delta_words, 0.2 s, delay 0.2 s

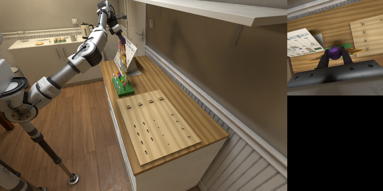R -142 297 987, 39 91 15, 37 0 -93, 36. Base. Camera 1498, 0 62 78, 100 -1 0

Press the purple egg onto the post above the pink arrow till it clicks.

R right 2 down 14 close 9 B500500500
